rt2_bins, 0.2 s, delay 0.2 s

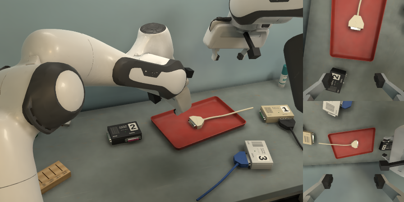R 546 -310 283, 7 18 -98, -1 98 18, 80. L 562 -124 140, 6 -23 -97, -97 -25 0, 80. Camera -302 307 855, 74 -32 -59, -38 -93 3

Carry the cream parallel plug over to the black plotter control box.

0 130 121 124 135 141 82 0 132 103 115 128 127 120 0
